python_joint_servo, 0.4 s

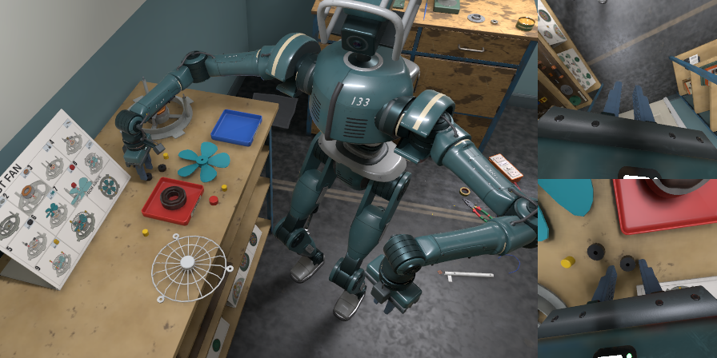R joints 61 65 -63 78 -101 87 -111, 481 -468 37, 0 0 -100, 85 52 0, 38. L joints 86 71 -80 105 -90 97 -158, 429 366 149, 0 0 -100, 20 98 0, 20. Torso joints 413. Base. Camera 911 471 1065, -48 -45 -75, -66 75 -2
right.servo_j([1.058, 1.134, -1.102, 1.358, -1.771, 1.525, -1.940])
right.gripper.move(0.038)
left.servo_j([1.500, 1.235, -1.391, 1.827, -1.562, 1.686, -2.753])
left.gripper.move(0.020)
torso.move(0.413)
base.move(0.000, 0.000, 0.000)

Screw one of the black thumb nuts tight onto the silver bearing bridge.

right.servo_j([1.047, 1.129, -1.107, 1.354, -1.778, 1.509, -1.940])
